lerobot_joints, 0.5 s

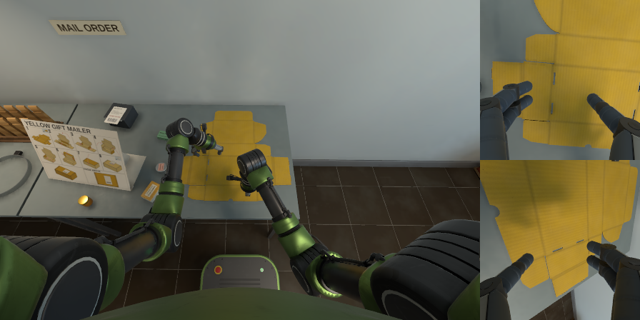R joints -28 1 101 6 -110 33, 479 -36 111, 51 -1 -86, 86 -5 51, 78, tips 0 -48 145, 12 47 146, -12 47 146. L joints -1 15 84 39 -88 88, 602 143 119, 21 1 -98, -2 -100 -1, 80, tips 0 49 145, 12 -48 146, -12 -48 147. Torso joints 715. Base. Head 0 60. Camera 101 0 924, 50 0 -87, 0 -100 0
{"right_j1.pos": -28.0, "right_j2.pos": 1.5, "right_j3.pos": 100.9, "right_j4.pos": 6.1, "right_j5.pos": -109.9, "right_j6.pos": 32.5, "right_grip.pos": 62, "right_thumb_x.pos": 0.0, "right_thumb_y.pos": -48.1, "right_thumb_z.pos": 145.4, "right_index_x.pos": 11.5, "right_index_y.pos": 47.0, "right_index_z.pos": 146.4, "right_middle_x.pos": -11.5, "right_middle_y.pos": 47.0, "right_middle_z.pos": 146.4, "left_j1.pos": -1.2, "left_j2.pos": 14.5, "left_j3.pos": 84.4, "left_j4.pos": 39.2, "left_j5.pos": -87.5, "left_j6.pos": 87.9, "left_grip.pos": 63, "left_thumb_x.pos": 0.0, "left_thumb_y.pos": 49.0, "left_thumb_z.pos": 145.3, "left_index_x.pos": 11.5, "left_index_y.pos": -48.0, "left_index_z.pos": 146.4, "left_middle_x.pos": -11.5, "left_middle_y.pos": -48.0, "left_middle_z.pos": 147.0, "t1.pos": 715.5, "forward.pos": 0.0, "left.pos": 0.0, "turn_left.pos": 0.0, "pan.pos": -0.1, "tilt.pos": 60.0}

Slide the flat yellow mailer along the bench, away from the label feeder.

{"right_j1.pos": -34.3, "right_j2.pos": -2.1, "right_j3.pos": 103.8, "right_j4.pos": 8.6, "right_j5.pos": -110.2, "right_j6.pos": 38.1, "right_grip.pos": 43, "right_thumb_x.pos": 0.0, "right_thumb_y.pos": -33.1, "right_thumb_z.pos": 141.7, "right_index_x.pos": 11.5, "right_index_y.pos": 34.4, "right_index_z.pos": 143.5, "right_middle_x.pos": -11.5, "right_middle_y.pos": 34.4, "right_middle_z.pos": 143.5, "left_j1.pos": -1.2, "left_j2.pos": 14.6, "left_j3.pos": 84.3, "left_j4.pos": 39.2, "left_j5.pos": -87.5, "left_j6.pos": 87.9, "left_grip.pos": 76, "left_thumb_x.pos": 0.0, "left_thumb_y.pos": 57.0, "left_thumb_z.pos": 145.3, "left_index_x.pos": 11.5, "left_index_y.pos": -56.4, "left_index_z.pos": 146.5, "left_middle_x.pos": -11.5, "left_middle_y.pos": -56.4, "left_middle_z.pos": 147.0, "t1.pos": 715.5, "forward.pos": 0.0, "left.pos": 0.0, "turn_left.pos": 0.0, "pan.pos": -0.1, "tilt.pos": 60.0}
